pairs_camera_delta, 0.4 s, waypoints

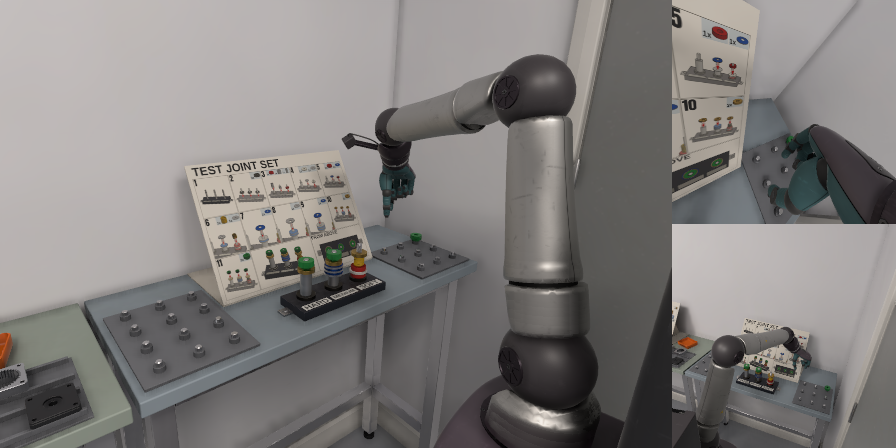R 130 -38 1054, -3 95 31, 28 -29 92, 27, tips 15 18 124, 15 76 125, 6 44 75, -10 40 66, -21 39 59. Base. Camera 428, 3 -95 -32

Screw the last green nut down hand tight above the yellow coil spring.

position x=+81 y=-14 z=+109 rotation rx=+0.8 ry=-16.0 rz=-5.2 thumb thumb_x=+0 thumb_y=+0 thumb_z=+0 index index_x=+0 index_y=+0 index_z=+0 middle middle_x=+0 middle_y=+0 middle_z=-1 ring ring_x=+0 ring_y=+0 ring_z=-1 little little_x=+0 little_y=+0 little_z=+0 | base forward=+0 left=+0 turn_left=+0.0
